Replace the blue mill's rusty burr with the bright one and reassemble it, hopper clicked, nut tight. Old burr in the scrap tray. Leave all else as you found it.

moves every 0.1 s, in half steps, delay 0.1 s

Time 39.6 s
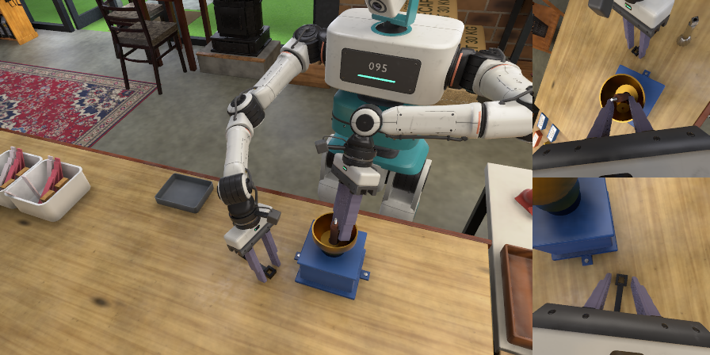C543 R491702376522596482438499422046e479637463 L534670379480591462474532591035e619598387

L503512500
hold
hold
L500502500499500499465
hold
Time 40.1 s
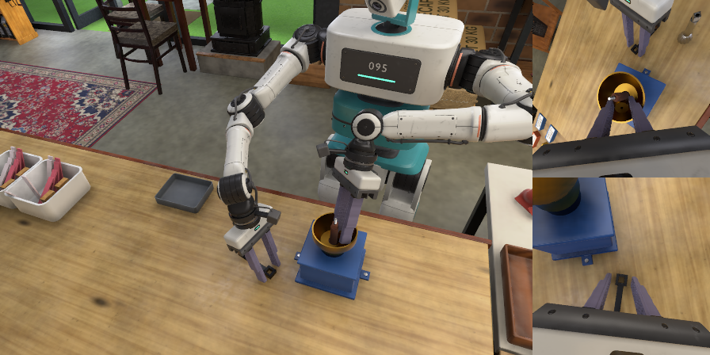C543 R491702376522596481438499422046e479637463 L534672379480591463474532591035e620600386

hold
hold
L501500499
L504492499
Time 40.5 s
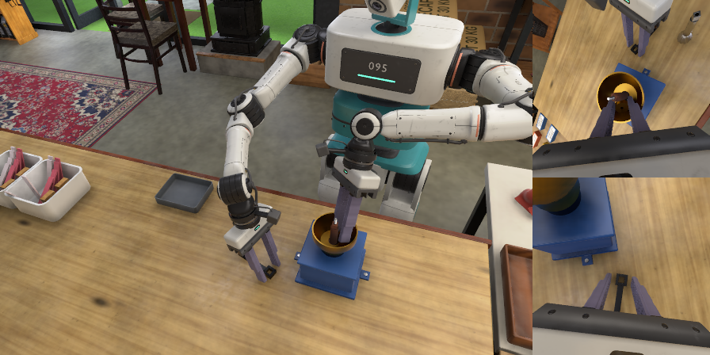C543 R491702376522596481438499422046e479637463 L534672379480590462474533591029e619600386

L507480501
L507466504
L507458507
L507452507
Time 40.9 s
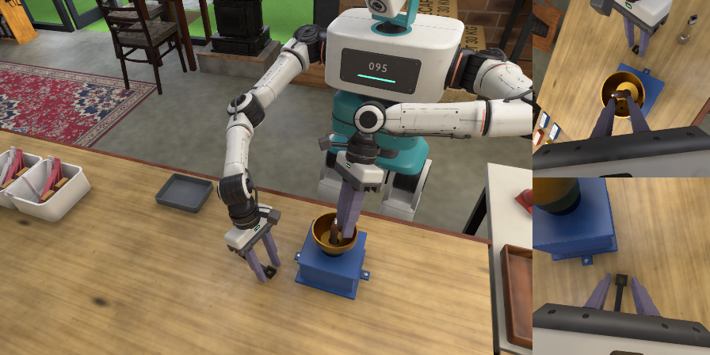C543 R491702376522596482438500422046e479637463 L536667380480590462474533591029e621598387

L506452506
L504458501
L500468500
L500482500
